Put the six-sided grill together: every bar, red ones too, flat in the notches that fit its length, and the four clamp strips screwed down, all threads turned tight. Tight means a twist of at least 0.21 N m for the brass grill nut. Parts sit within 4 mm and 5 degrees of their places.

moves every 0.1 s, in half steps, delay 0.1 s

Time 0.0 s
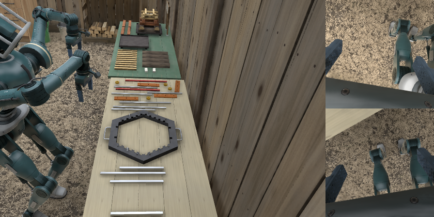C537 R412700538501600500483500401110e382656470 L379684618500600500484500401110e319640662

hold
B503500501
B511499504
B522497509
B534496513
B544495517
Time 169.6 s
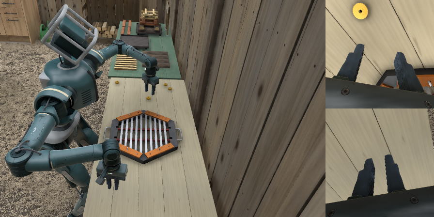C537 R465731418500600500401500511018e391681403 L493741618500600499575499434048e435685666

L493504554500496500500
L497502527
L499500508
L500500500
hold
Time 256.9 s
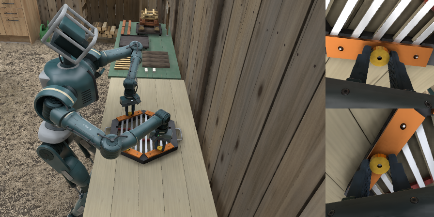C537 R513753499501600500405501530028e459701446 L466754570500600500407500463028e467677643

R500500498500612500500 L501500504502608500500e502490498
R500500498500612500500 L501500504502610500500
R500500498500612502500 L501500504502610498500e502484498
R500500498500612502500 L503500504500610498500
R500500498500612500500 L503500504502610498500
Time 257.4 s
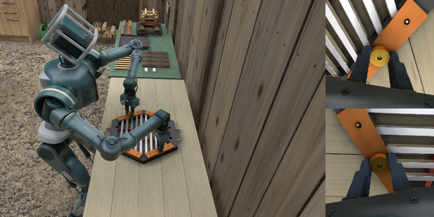C537 R513753499501600500479500598028e459704447 L465754570500600500421500562028e467674642

R500500500500612500500e495522507 L503500504502610498500
R500500500500612500500 L502500502500610498500
R500500500500610500500 L502500502500610500500e501486496
R500500500500610500500 L502500502500610500500
R500500500500610500500 L502500502500608498500
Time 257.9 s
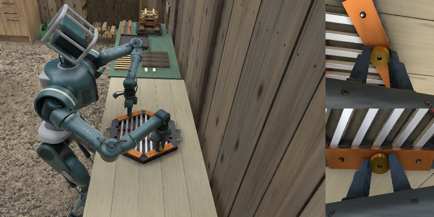C537 R513753499501600500574499567028e458709449 L465754571499600500514500599028e468672641

R500500500502610500500 L502500500500608498500e501490496
R502500500502610500500 L502500500500610500500
R502500500500606500500 L502500500500608500500
R502500500500572500500 L502500500498572500500
R502500500500530500500 L502500500500530500500
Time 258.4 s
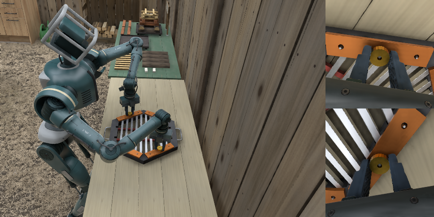C537 R513753499501600500596499471028e457714451 L466754571500600501592500540028e468669640

Le502492498
hold
hold
R502500500500498500510 L502500498500498500510
R502500500500498500509
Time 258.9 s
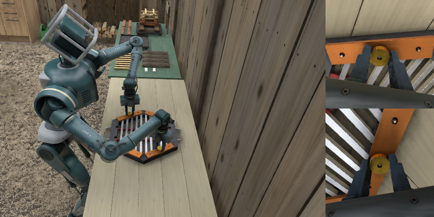C537 R513753499501600500591499458028e457714452 L466754571500600501596500527028e468668640

L500500500500500500500
hold
R498500500500496500500 L498500500500498500500
R500500500500462500500 L500500500500462500500
R500500500500418500500 L500500500500418500500
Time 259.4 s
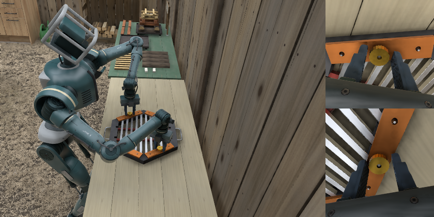C537 R514753499501600500592499460037e457714451 L466754571500600500596500528038e468668639

R500500500500396500500 L500500500500396500500
R500500500500392500500 L500500500500392500500e499508504
R500500500500390500500 L500500500500390500500
R500500500500390500500 L500500500500390500500
R500500500500392500500 L500500500500390500500e499508504
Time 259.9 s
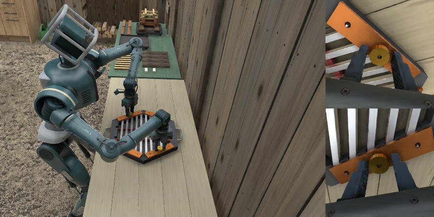C537 R513753499501600500587499549037e458709449 L466754571500600500536500593038e468671641

R500500500500390500500 L500500500500390500500
R500500500500390500500 L500500500500390500500
R500500500500392500500 L500500500500390500500e500506500
R500500498500390500500 L500500500500390500500
R500498500500390500500 L500500500500390500500
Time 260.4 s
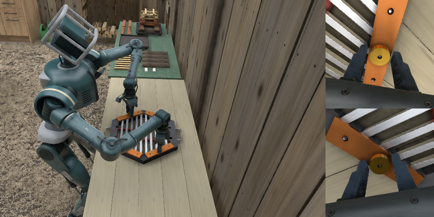C537 R513753499501600500503500600037e459705447 L466754571500600500437500578038e467674642

R500500500500390500500 L500502502500390502500
R500500500500390500500 L500500500500390502500e500506500
R500500500500390500500 L500500500500390500500
R500500500500390500500 L500500500500390500500
R500500500500390500500 L500500500500390500500
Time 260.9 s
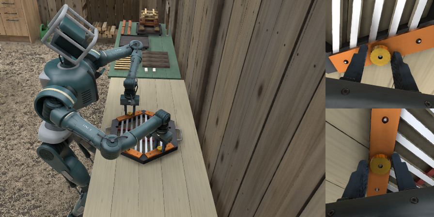C537 R513753499501600500415501552037e459701446 L466754571500600500401500485038e467676643

R500500500500390500500 L500500500500390500500e500506498
R500500500500390500500 L498500500500390500500
R500500500500390500500 L500500500500390500500
R500500500500392500500 L500500500500392500500e499508504
R500500500500390500500 L500500500500390500500
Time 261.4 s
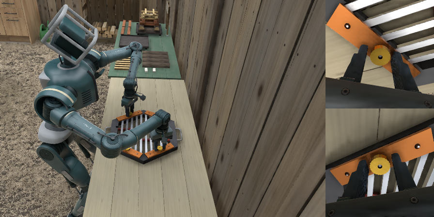C537 R513753499501600500412501453037e460698445 L466754571500600500463500407038e466679643

R500498500500390500500 L500500500500390500500
R500500500500390500500 L500500500500390500500e499508504
R500500500500390500500 L500500500500390500500
R500500500500394500500 L500500500500394500500
R500500500500428500500 L502500500500428500500
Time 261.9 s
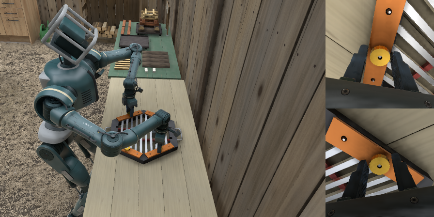C537 R513753499501600500496500400037e460696445 L466754571500600501562501421038e466682644

R500500500500472500500 L500500500500472500500
L500500500
R500500500500500500463 L500500500498500500463
hold
L500500500500500500500
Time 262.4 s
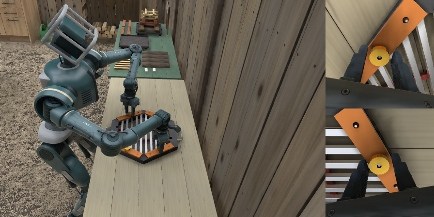C537 R513753499501600500529500404037e460695445 L466754571500600500584500445034e465683644

hold
R500500498498504500500 L500500500500504500500
R500500498498538500500 L500500500500538500500e503488495
R500500498500582500500 L500500500500582500500
R500500498500604500500 L500500500500604500500
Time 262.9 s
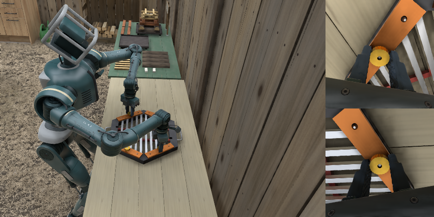C537 R513753499501600500517500401027e461695445 L466754571500600500577500436028e466682644

R500500498500610500500 L498500500500608500500
R500500498500610500500 L498500500500608500500e502486498
R500500498500610500500 L498500500500610500500
R500500498500610500500e496516501 L498500500500612500500
R500500498500610500500 L498500502500610500500
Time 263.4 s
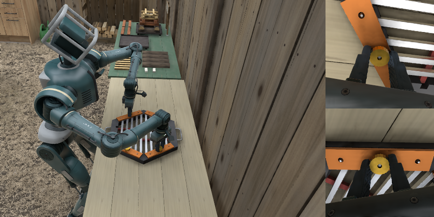C537 R513753499501600500426501433027e460697445 L466754570500600500487500401028e466680643

R500500498500610500500 L498500502500610500500e501486496
R502500498500610500500 L498500502500610500500
R502500498500610500500 L499500504500610500500
R502500498500612500500 L499500504502610500500
R502500498500612500500 L501500504502610500500e503488493
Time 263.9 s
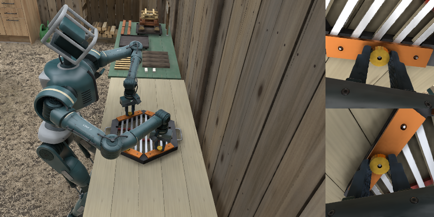C537 R513753499501600500405501530027e460701446 L466754570500600500407500462028e467677643

R502500500500610500500 L500500502500610500500
R502500500500610500500 L500500502500610500500e501486496
R502500500500610500500 L500500502500610500500
R502500500500612500500 L500500502500610498500
R502500498500612500500 L500500502500610498500e501486494
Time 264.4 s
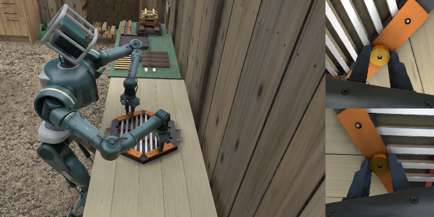C537 R513753499501600500478501598027e459704447 L466754571499600500421499561028e467674642

R502500498500610500500 L500500502500610500500
R502500498500610500500e495522507 L500500502500610500500
R502500500500610500500 L500500502500610498500
R502500500500610500500 L500500502500610498500
R502500498500610500500 L500500502500610500500e501490494
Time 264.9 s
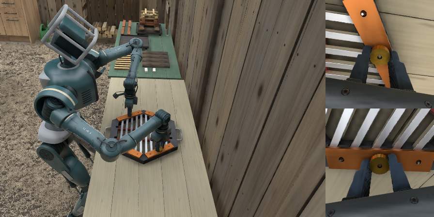C537 R513753499501600500573500568027e458709449 L466754571500600500512500599028e468672641

R502500498500610500500 L500500502500610500500
R502500498500612500500 L500500502500610500500
R502500498500608500500 L500500502500606500500e501490494
R502500498500572500500 L500500502500572500500
R502500498500530500500 L500500502500530500500
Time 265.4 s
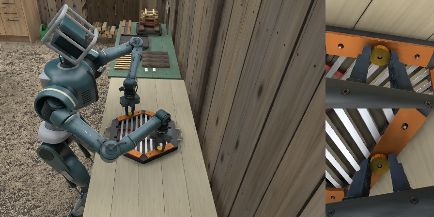C537 R513753499501600500596499472027e457713451 L466754571500600500591500540028e468669640

hold
hold
R500500500 L500500500500500500500
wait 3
R500500500500500500510 L500500500500500500510
hold
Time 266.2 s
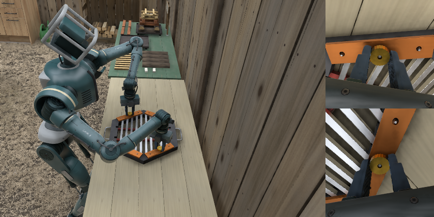C537 R513753499501600500591499459027e457714451 L466754571500600500596500527028e468669640

hold
hold
R500500500500490500500 L500500500500488500500
R500500500500458500500 L500500500500448500500
R502500500500428500500 L500500502500408500500
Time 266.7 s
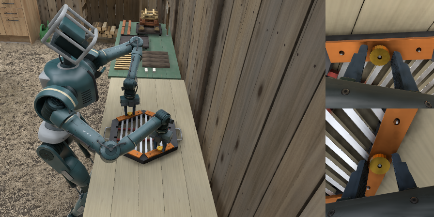C537 R513753499501600500594499466037e457714451 L466754571500600500593500536038e468669640

R502498500500414500500 L500500502500392500500
R500500498500412500500 L500500500500390500500e500504500
R500500500500412498500 L500500500500392500500
R500500500500412498500 L500500500500392500500
R500500500500412500500 L500502500500390500500
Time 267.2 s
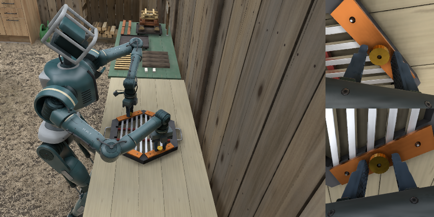C537 R514753499501600500589499545037e458710449 L466754571500600500520500598038e467671641

R500500500500412500500 L500500500500390500500
R500500500500412500500 L500500500500390502500e500508498
R500500500500412500500 L500500500500390502500
R500500500500412500500 L500500500500390500500
R500500500500412500500 L500500500500390500500e498508502
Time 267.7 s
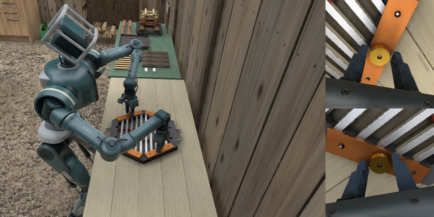C537 R514753499501600500526500596037e459706447 L466754571500600500425500566038e467674642

R500498500500410500500 L500500500500390500500
R500500500500412500500 L500500500500390500500
R500500500500412500500 L500500500500390500500e499508504
R500500500500412500500 L500500500500390502500
R500500500500412500500 L500500500500390502500
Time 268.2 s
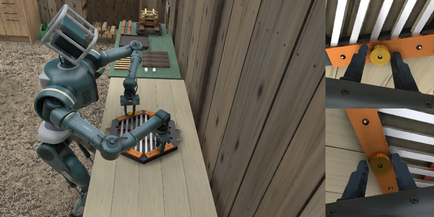C537 R514753499501600500446501584037e459703447 L466754571500600500405500469038e467677643

R500500500500412500500 L500500500500390500500e498510502
R500500500500410500500 L500500500500390500500
R500500500500412500500 L500500500500392500500
R500500500500412500500 L500500500500392500500e500504498
R500500500500412500500 L500500500500390500500
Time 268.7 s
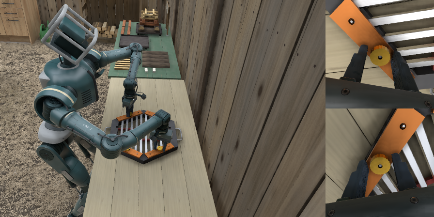C537 R514753499501600500401501515037e460700446 L466754571500600500479500402038e466680644

R500500500500412500500 L500500500500390500500
R500500500500412500500 L500500502500390500500
R500500500500412500500 L500500500500390500500e498508502
R500500500500420500500 L500500500500400500500
R500500498500452500500 L500500500500442500500
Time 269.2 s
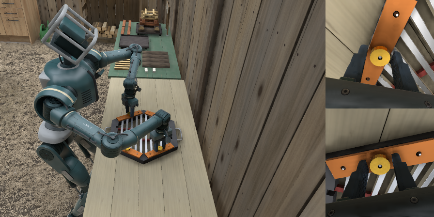C537 R514753499501600500422501437037e460698446 L466754571500600500573500432038e466683644

L500500500500482500500
hold
R500500500500500500463 L500500500500500500463
hold
hold
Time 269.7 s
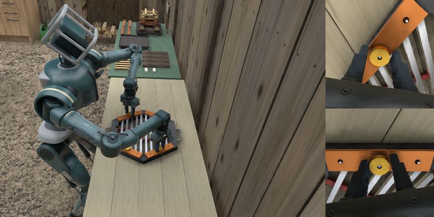C537 R514753499501600500432501427029e460697445 L466754571500600500584500445031e466683644

hold
R500500500500508500500 L500500500500510500500
R500500500500538500500 L500500500500550500500
R500500500500568500500 L500500500500592500500e503488495
R500500500500578500500 L500500500500608500500
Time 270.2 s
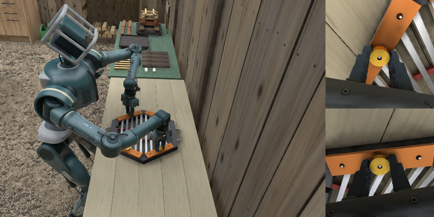C537 R514753499501600500419501442028e460697445 L466754571500600500567500426028e466683644

R500500500500580500500 L498500500500610500500
R500500500500582500500 L498500500500610500500e501490496
R500500500500580500500 L498500500500610500500
R500500500500580500500 L498500500500610500500
R500500500500582500500 L498500502500610500500e500488500
